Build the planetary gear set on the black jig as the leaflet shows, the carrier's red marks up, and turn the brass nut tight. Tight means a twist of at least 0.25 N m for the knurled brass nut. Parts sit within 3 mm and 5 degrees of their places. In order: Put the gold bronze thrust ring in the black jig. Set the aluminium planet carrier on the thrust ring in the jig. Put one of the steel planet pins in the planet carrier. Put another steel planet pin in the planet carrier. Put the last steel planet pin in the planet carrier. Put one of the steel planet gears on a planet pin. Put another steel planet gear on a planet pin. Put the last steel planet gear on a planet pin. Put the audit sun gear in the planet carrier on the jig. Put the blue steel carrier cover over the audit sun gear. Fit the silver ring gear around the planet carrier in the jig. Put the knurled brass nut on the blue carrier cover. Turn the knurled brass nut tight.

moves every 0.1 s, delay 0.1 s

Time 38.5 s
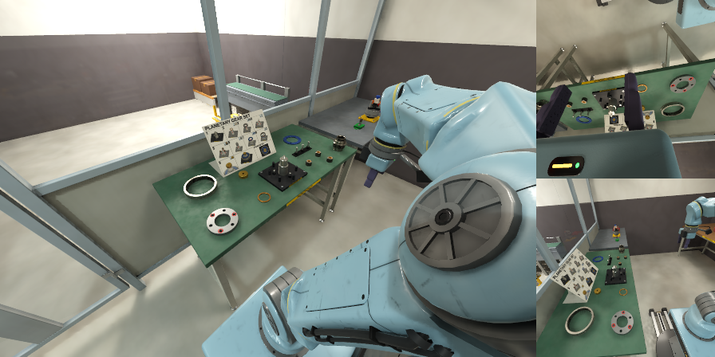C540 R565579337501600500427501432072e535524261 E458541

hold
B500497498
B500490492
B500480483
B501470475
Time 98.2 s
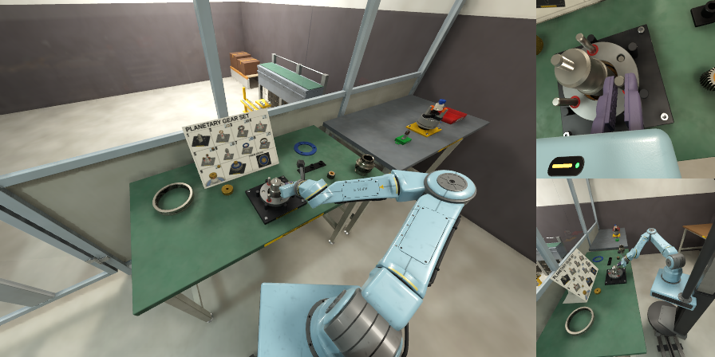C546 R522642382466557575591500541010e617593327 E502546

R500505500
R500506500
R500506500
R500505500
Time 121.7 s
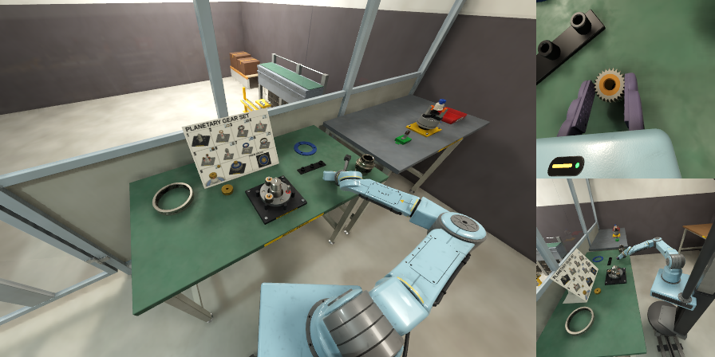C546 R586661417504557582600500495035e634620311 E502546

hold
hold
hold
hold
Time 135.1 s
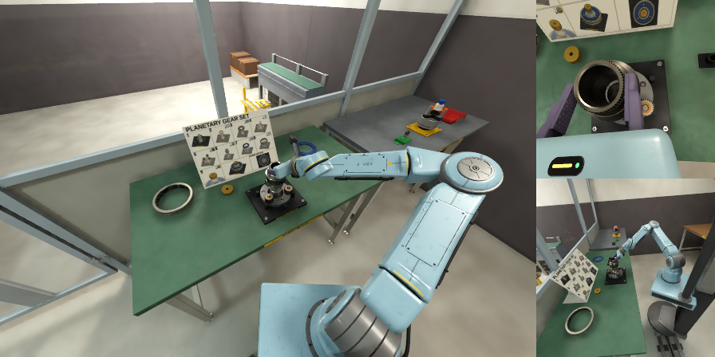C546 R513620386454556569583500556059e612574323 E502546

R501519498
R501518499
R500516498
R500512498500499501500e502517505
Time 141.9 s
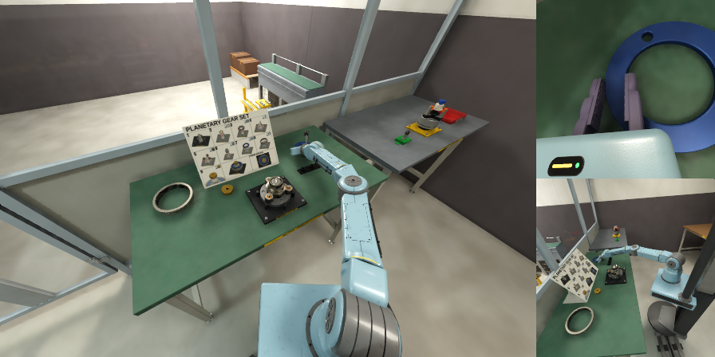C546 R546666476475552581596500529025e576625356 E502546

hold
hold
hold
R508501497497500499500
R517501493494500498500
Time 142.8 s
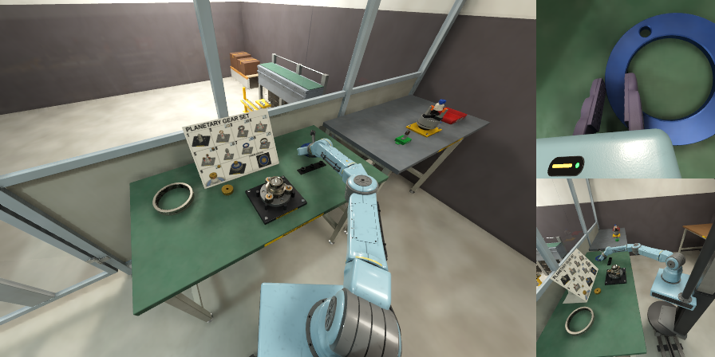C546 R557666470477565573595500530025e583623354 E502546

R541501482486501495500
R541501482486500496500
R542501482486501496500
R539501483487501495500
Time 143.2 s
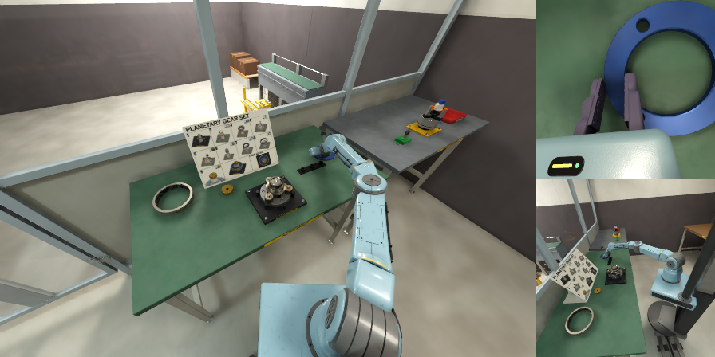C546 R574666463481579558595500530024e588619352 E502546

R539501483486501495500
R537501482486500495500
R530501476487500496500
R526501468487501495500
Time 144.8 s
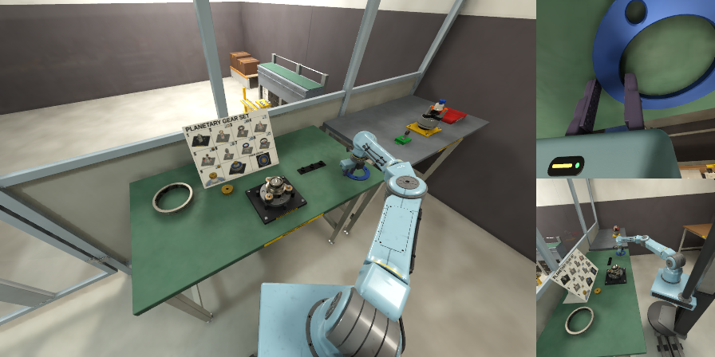C546 R609667421500600500596500529031e607609340 E502546

hold
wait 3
R499501499500496500500
R499501499500492500500
R499501499499490500500
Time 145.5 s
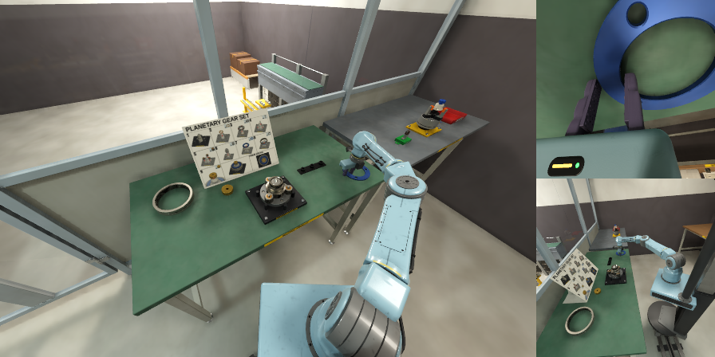C546 R609667422500600500595500532031e607609340 E502546

R499502499499490500500
hold
R500501499500498500500
hold
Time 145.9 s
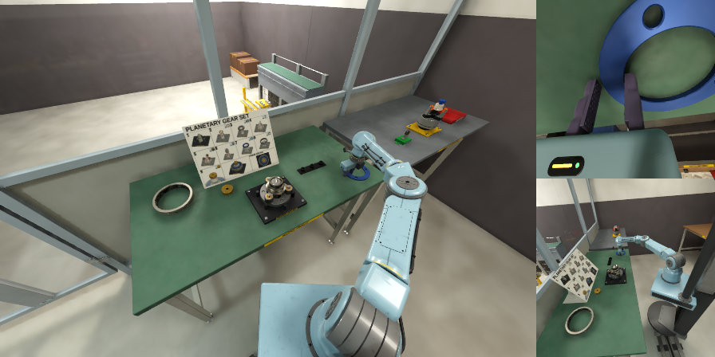C546 R609667421500600500590500543031e607610340 E502546

R500501499500500500469
hold
hold
hold
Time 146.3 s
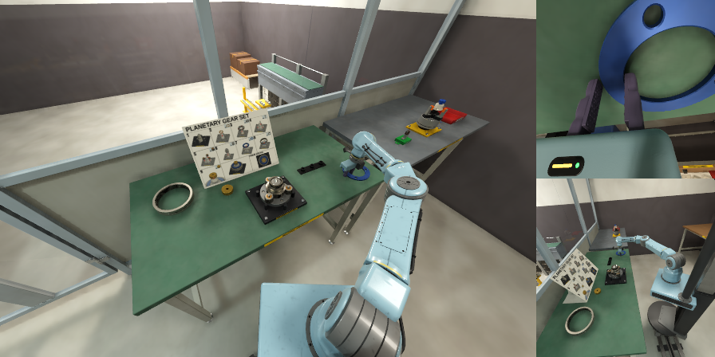C546 R609667421500600500590500544025e607610340 E502546

hold
hold
hold
hold
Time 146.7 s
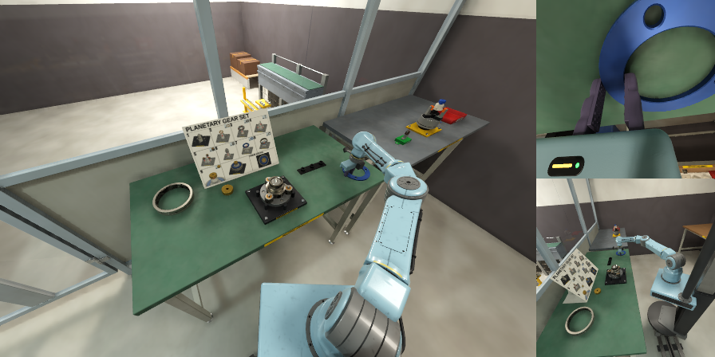C546 R609667421500600500590500544025e608610340 E502546

R498493499500499500500
R495485497500497500500
R487481493500492500500
R479480489500487499500
R473482486500484499500
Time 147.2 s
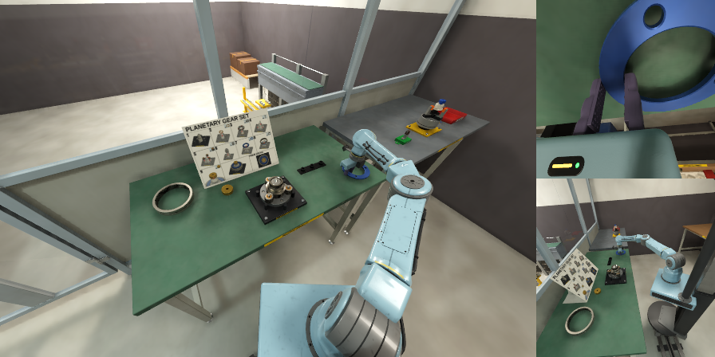C546 R606663419499600499587501549025e609606338 E502546

R471482484501483500500e511486488
R470483484500482500500e508489490
R469482484500482499500
R468482484500482499500
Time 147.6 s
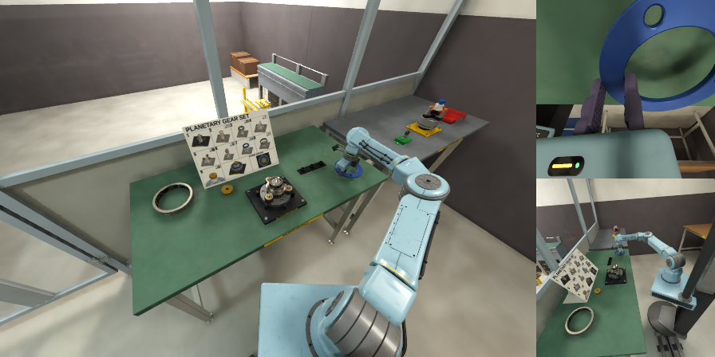C546 R593657413499600499572501570025e613601334 E502546

R469482483501482500500
R471483484501482500500
R470483484500482500500e499491498
R469483484500482500500
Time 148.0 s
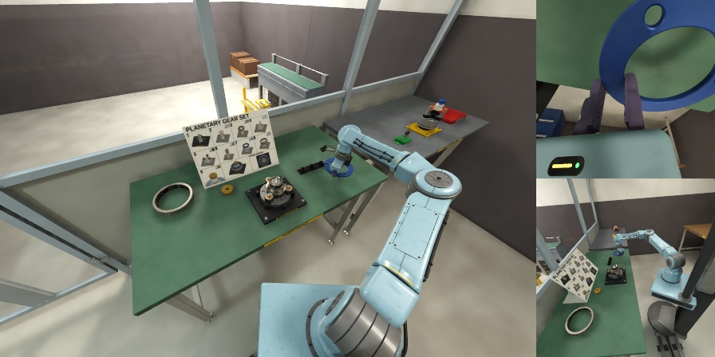C546 R581650406500600500553500585025e614595331 E502546

R469483484501482500500
R470482484501482499500
R470483484500482500500e495492502
R469483484500482500500
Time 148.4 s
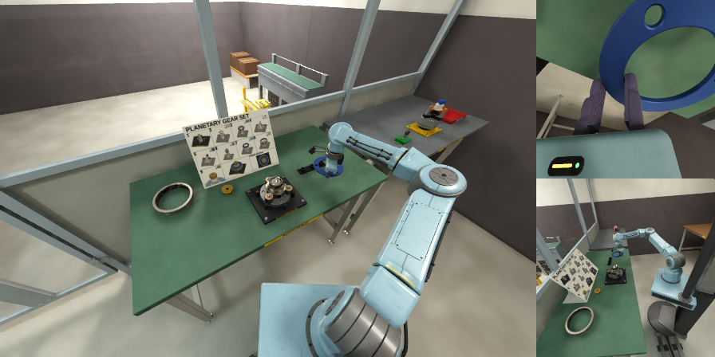C546 R567643398500600500524500597025e612590331 E502546

R469483484501482500500
R469483484501482500500
R470483484500482500500e491493504
R470483485500483500500
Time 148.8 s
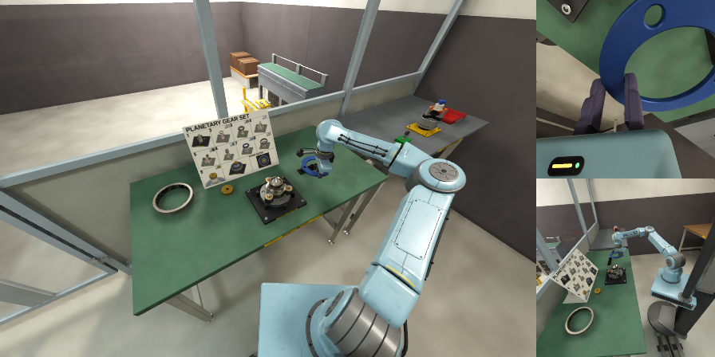C546 R553636391500600500496500600025e609586332 E502546

R470484485501483500500
R469485484501482500500
R470488484500482500500e489498507
R470492484500482501500
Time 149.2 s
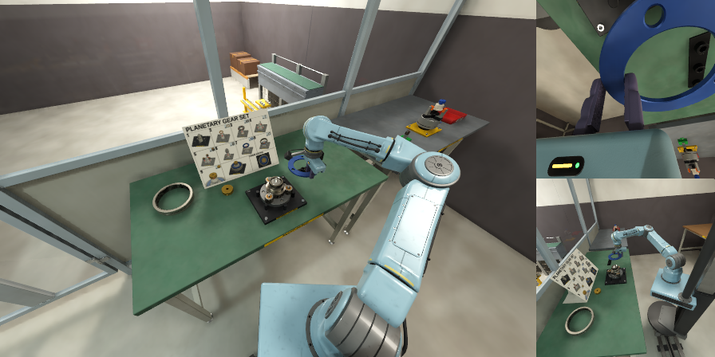C546 R540629384501600500470501595025e604582334 E502546

R471496484501483501500
R471498484501483500500
R470501485500483500500e486506512
R471504485501483501500
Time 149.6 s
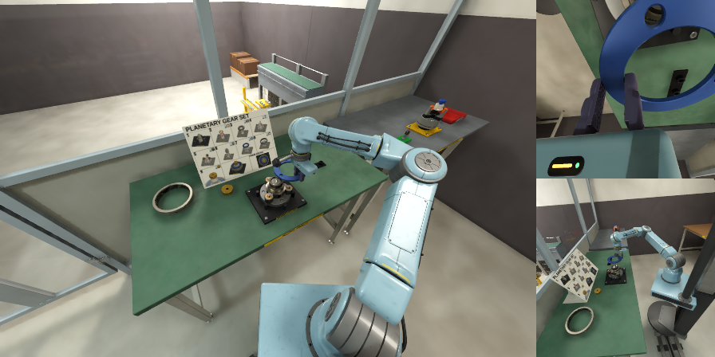C546 R527628377501600500445501584025e598583339 E502546

R475507487501485501500
R485516491500491500500
R494524497500497500500e500522508
R500523500
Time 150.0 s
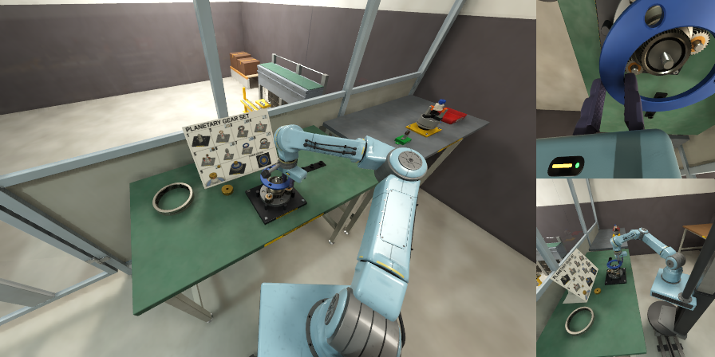C546 R516632372501600500429501570025e593587344 E502546

R500517500
R500508499
hold
hold
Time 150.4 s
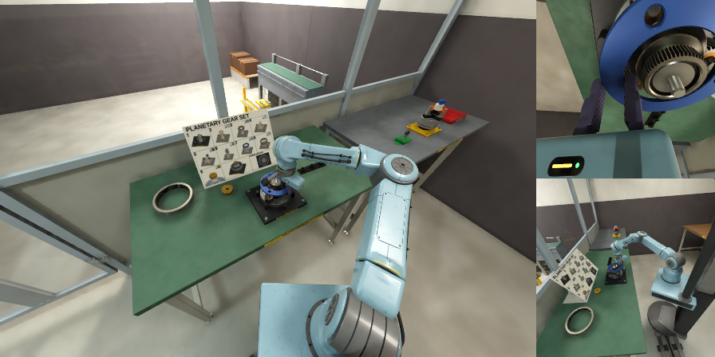C546 R516641372501600500428501570025e593594346 E502546

R500498500501500501500
hold
hold
R500504500501500502500
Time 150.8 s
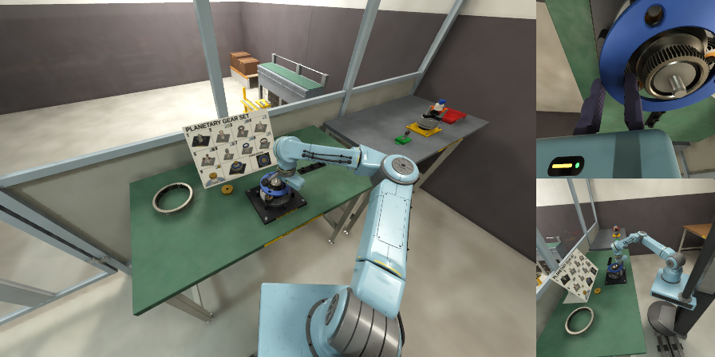C546 R516641372501600500428500570025e593594346 E502546

R501510500502499503500
R501510500
R500506499
hold
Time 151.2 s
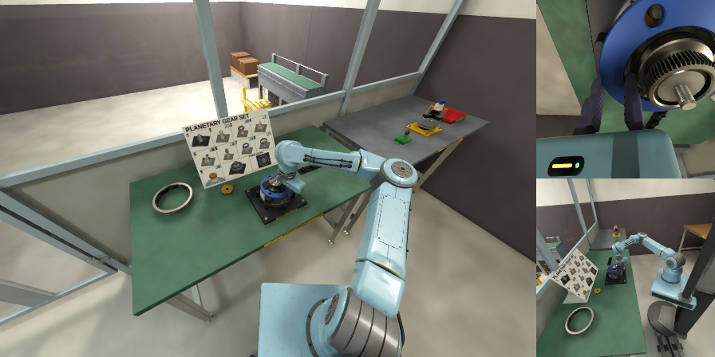C546 R516645372498600501428498569025e595598346 E502546

hold
hold
R500501500500500500510
R500501500500500500508
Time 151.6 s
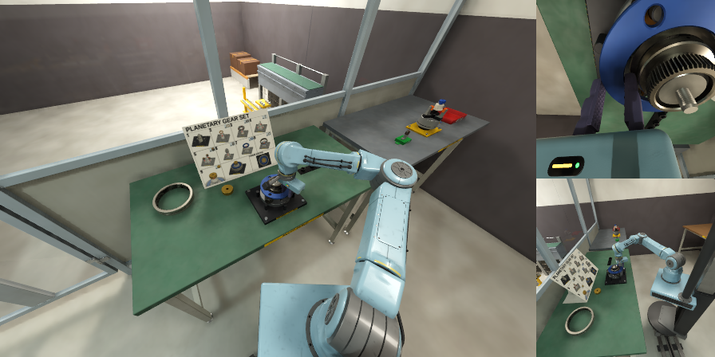C546 R516645371498600501428498569025e595599346 E502546

hold
hold
hold
R500497501
R500495501e500500500
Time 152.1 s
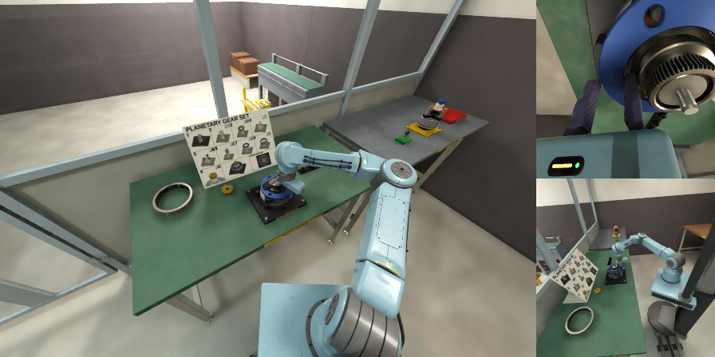C546 R516645372498600501428498569033e595599346 E502546

R499494501501500501500
R498495501502500502500
R499496501505500505500
R500499500509500509500
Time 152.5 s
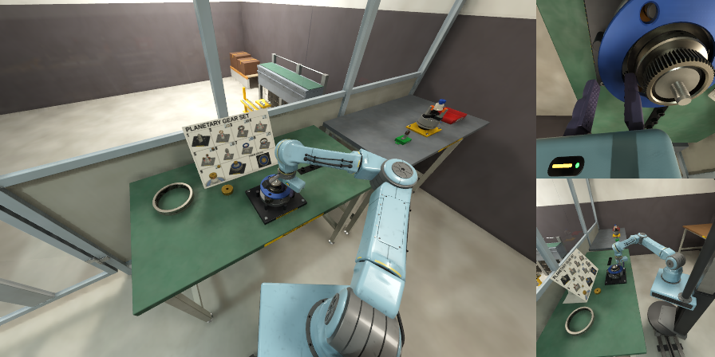C546 R516643372497600503428496569033e595599346 E502546

R501501500511500512500
R500500500510500511500e519531493
R500499500506500507500
hold
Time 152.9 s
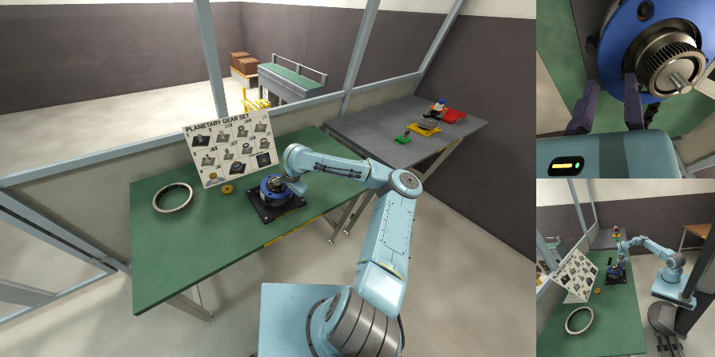C546 R516643372482597517430475567033e603609343 E502546

hold
R499500500500500500492
hold
hold
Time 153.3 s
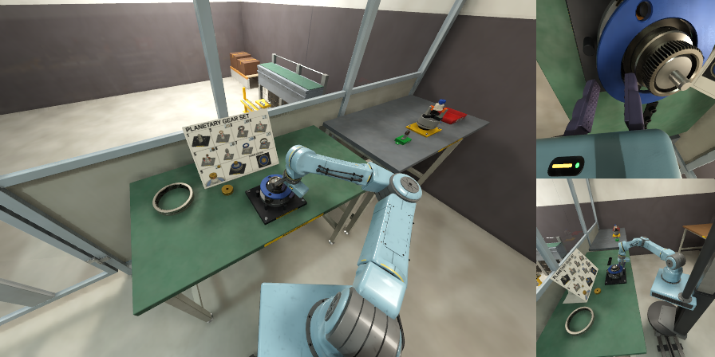C546 R516642372480596519431472567033e604611342 E502546

R500500500
hold
hold
R503494498498500497500
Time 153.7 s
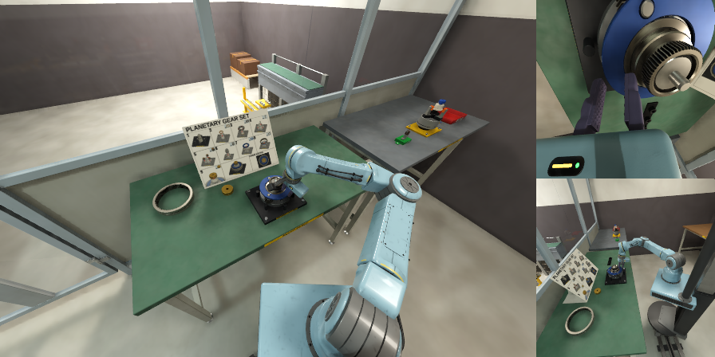C546 R516643372480596519431472567025e604611343 E502546

R505489493496500496500
R505489480495503498500
R501493470494506500500e505481493
R480499476493508503500e488487505
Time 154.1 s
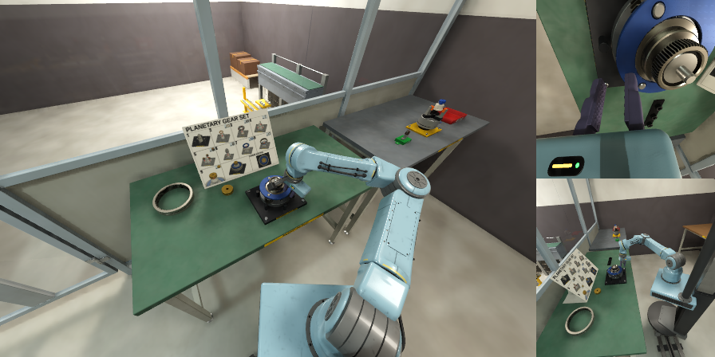C546 R518639366484598514432479570025e604603341 E502546

R457505490492510505500e469496519
R445508498492512506500e458502525
R444507498493512506500e456505524
R445507499493512507500e457507521
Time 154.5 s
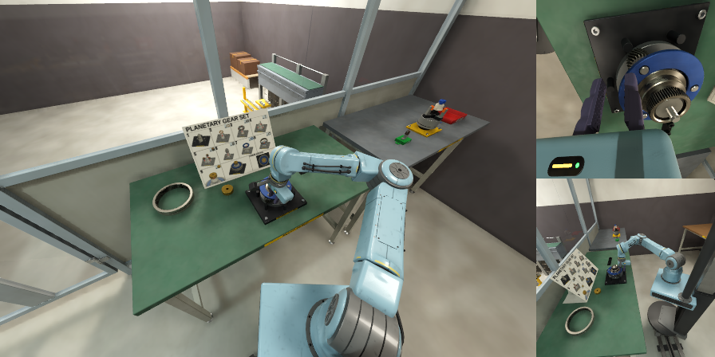C546 R499640362478597506446483582025e593600347 E502546

R444507500493512508500e456511519
R444507500494512508500e458511516
R445507499495512508500e460511513
R444507499495512508500e457515512
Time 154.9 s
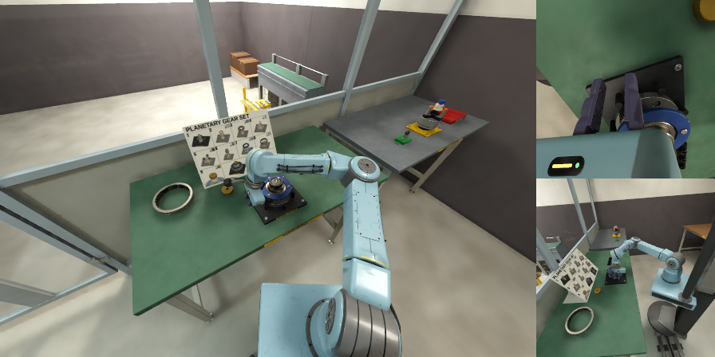C546 R475644361468595501463487592025e575604355 E502546

R444507500496512509500e459514509
R444507501496512509500e460515507
R444507501496512509500e459515505
R444507501497513510500e459515503
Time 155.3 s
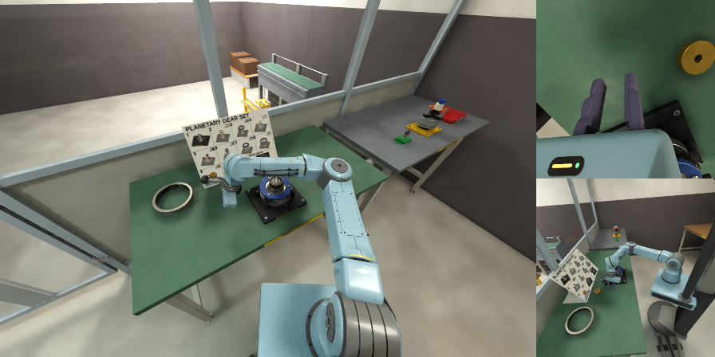C546 R451646361457590501482491598025e556609359 E502546

R444507500498513510503e459517501
R445506501498512510500e459517499
R443507501498513510500
R444507502499513511500e458514495
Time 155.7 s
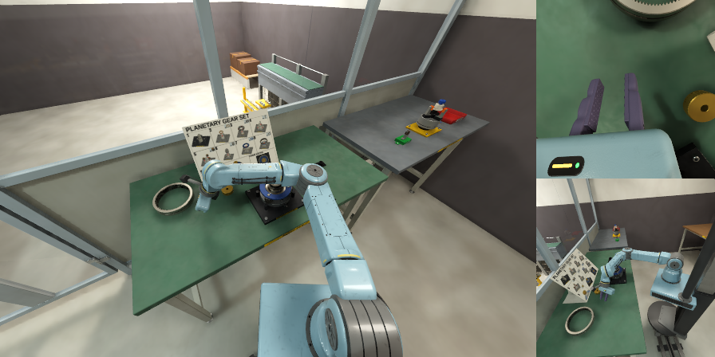C546 R426650361446584506503494600028e538615360 E502546

R445506501500513511500
R445506502500513510500
R445505502500513510500
R450505502500512510500e459520485
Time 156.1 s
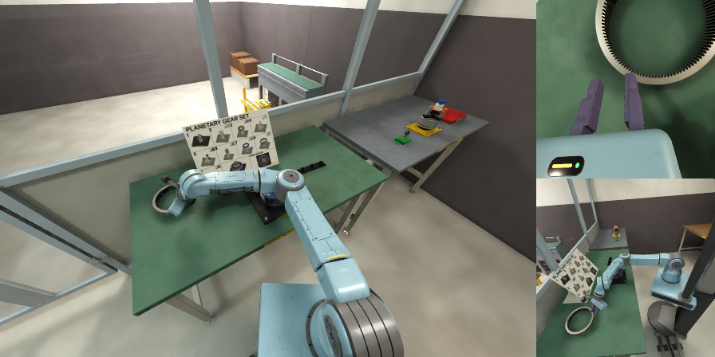C546 R402652362437575517523497597028e518619357 E502546

R456505501501511509500e462523484
R467505501501508507500
R478502501502505505500
R490501502501503502500
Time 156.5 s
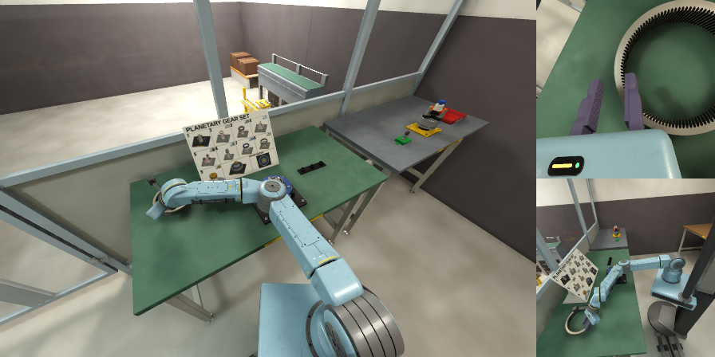C546 R385655362432568526536500593028e502626350 E502546

hold
hold
hold
R499506500501500501497
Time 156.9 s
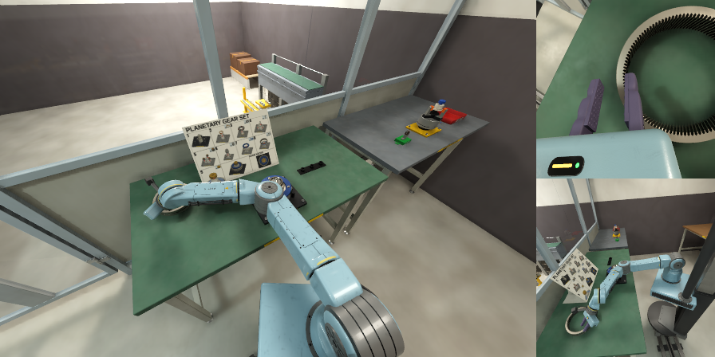C546 R383655362431567528538500592028e500626349 E502546

R498511500
R498514500
R498514500
R499514500
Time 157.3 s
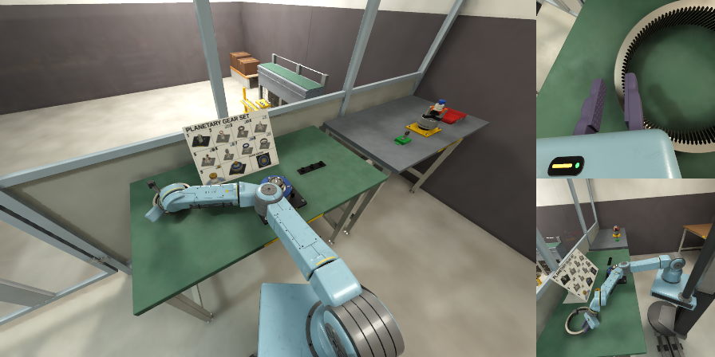C546 R383659362431566529538500592025e500629349 E502546

R499511500500500500493
R499506499
R499501498e498504499
R499500498
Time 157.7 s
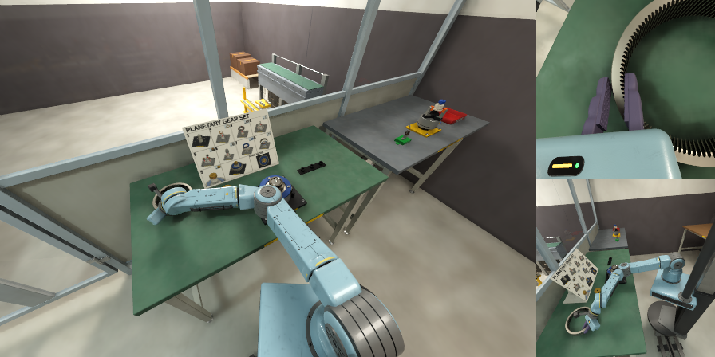C546 R382663362431566529538500592018e499631348 E502546

hold
R500500500
R500500500500500500482
hold
hold
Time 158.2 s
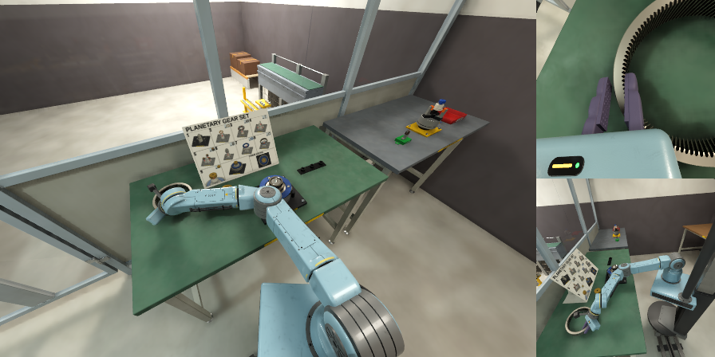C546 R382663362431566529538500592015e499632348 E502546

hold
hold
hold
hold
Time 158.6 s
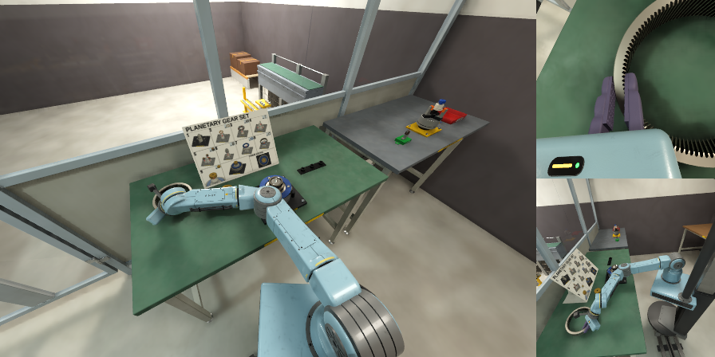C546 R382663362431566528538500593012e499632348 E502546

hold
R500496501497500501500
R501491502494500502500
R501485502492500503500
R502481503490500504500
R502478504489501505500
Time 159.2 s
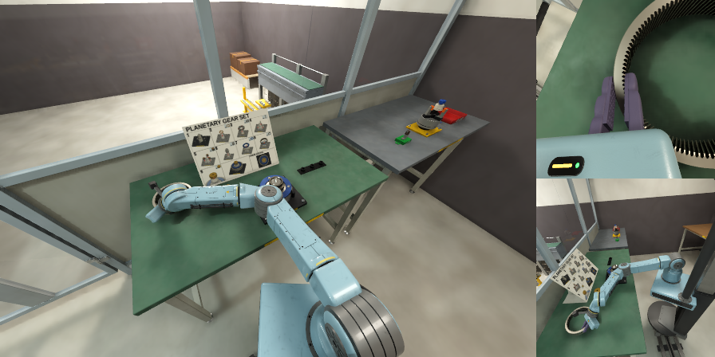C546 R382661362430567524537506593012e500631348 E502546

R502476504488501506500e506499503
R502475504486501507500
R503474504484500507500
R503474505484500507500
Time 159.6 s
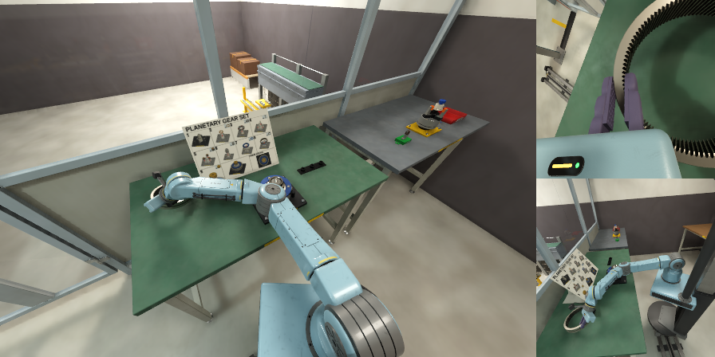C546 R383652364424564510536529588012e502630350 E502546

R503475507484500507500
R503477507484500507500
R504478507484500507500
R504479507484500507500e500507499
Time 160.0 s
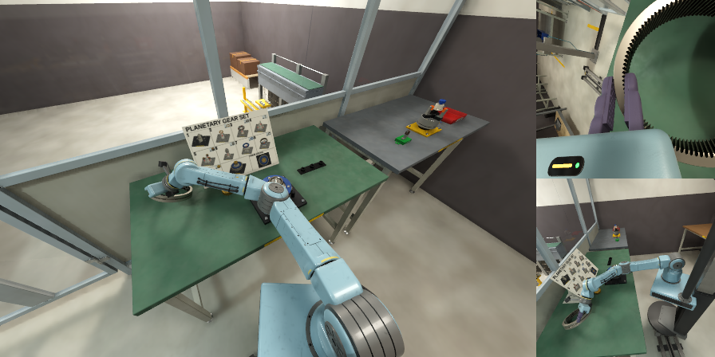C546 R384642367417556494532555577012e504630350 E502546

R504481508484501507500
R503482508484501507500
R504483509484500507500
R504485509484500507500
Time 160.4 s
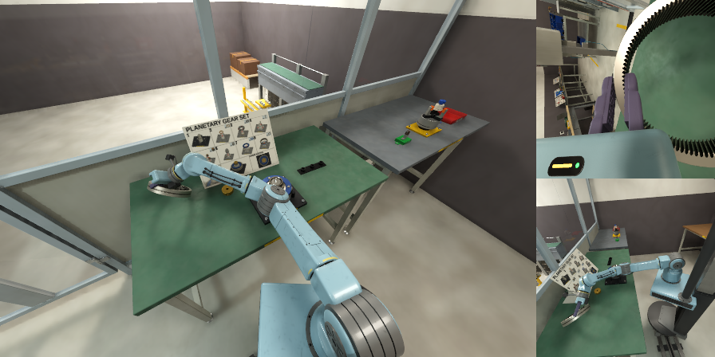C546 R385635370413545483526574562012e504633350 E502546

R504485509485500507500
R505481510484500507500e500497500
R507474510485501507500e502494502
R515464509490501505500e511489506
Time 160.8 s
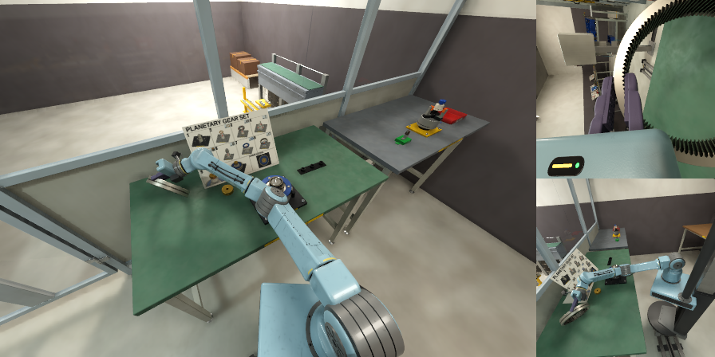C546 R387629374408528471516591538012e503634349 E502546

R524457507495501503500
R531452506498501502500
R534453505500501501500
R536456505501501501500
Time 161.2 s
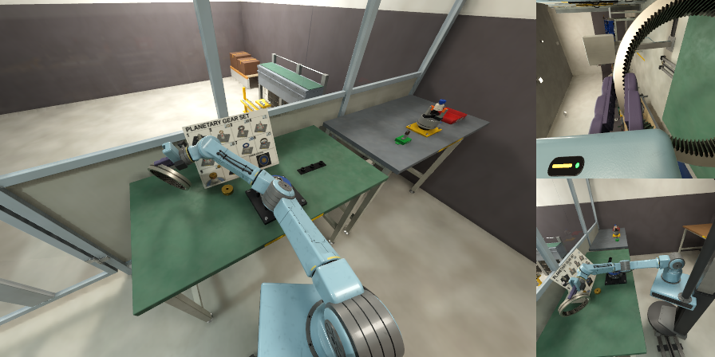C546 R396612378407520470512596526012e511628353 E502546

R540459506500501501500
R544466507500501501500e536489509
R548472507501502501500e540493508
R551481508e542498507
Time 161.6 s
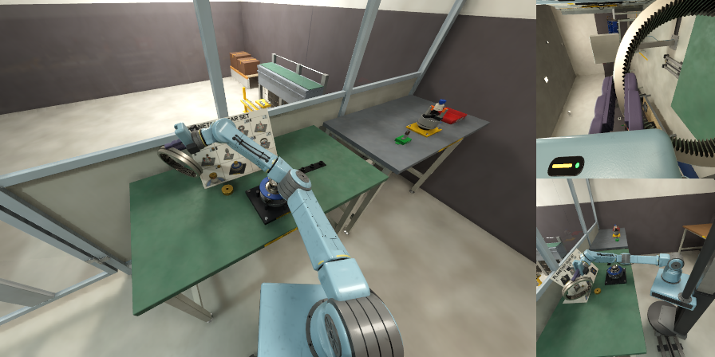C546 R413595380406519472512596526012e525620358 E502546

R553488508500501501500e544502505
R554497509499502501500e546508503
R554500509e545511500
R554502509500502501500e544512498
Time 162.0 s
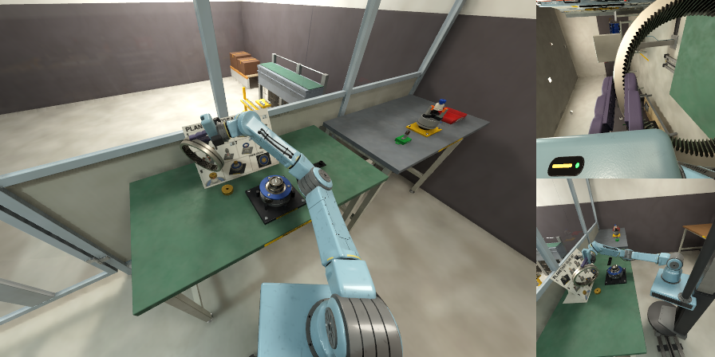C546 R436591384405518474512596524012e545621360 E502546

R554503509e544513495
R555502508500502501500e541512494
R554502508
R553503509500502500500
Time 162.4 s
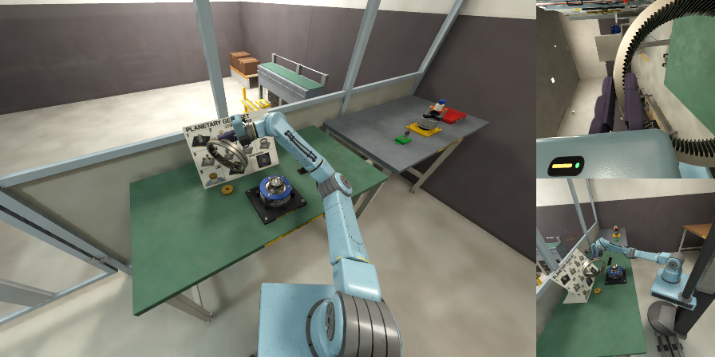C546 R459592388404518477512596523012e564627359 E502546

R554502509e536510489
R555502509500502501500
R554503509
R553503509500502501500
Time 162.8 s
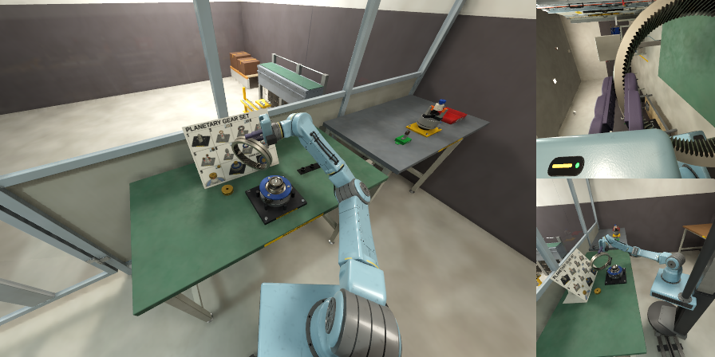C546 R482594391404517479513597522012e580630354 E502546

R554503509e530508485
R553505508500502501500e525509487
R548509508
R532520505500501501500
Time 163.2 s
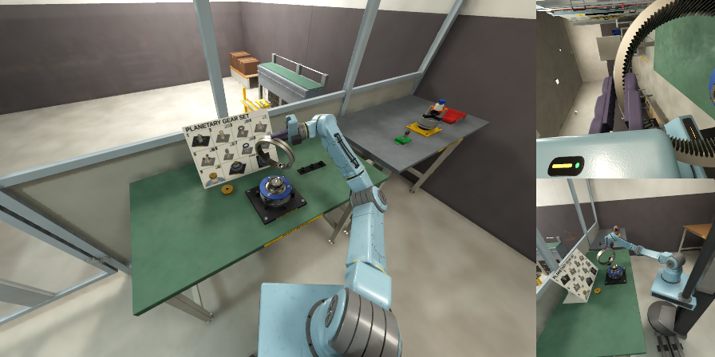C546 R506596395403517481513597522012e593633348 E502546

R515532501
R503530499
R501520499e499518496
R501508499
